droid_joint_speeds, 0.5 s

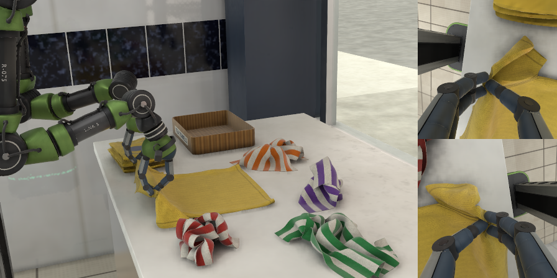R joints -12 -18 123 -11 -80 -161, 356 -177 93, -23 0 -97, -96 14 23, 0, tips 0 -8 145, 12 4 147, -12 4 146. L joints -28 -13 119 -17 -85 -146, 356 93 93, -23 0 -97, 96 14 -23, 0, tips 0 6 145, 12 -6 147, -12 -6 146. Torso joints 721. Base. Camera 137 -1485 644, 27 91 -30, 95 -30 -5

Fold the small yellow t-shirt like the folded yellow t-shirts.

[0.00, -0.01, -0.04, 0.02, -0.03, 0.00, 1.00, 0.000, 0.000, 0.000, 0.000, 0.000, 0.000, 0.000, 0.000, 0.000, 0.00, -0.01, -0.04, 0.03, -0.02, 0.00, 1.00, 0.000, 0.000, 0.000, 0.000, 0.000, 0.000, 0.000, 0.000, 0.000, 0.000, 0.000, 0.000, 0.000]
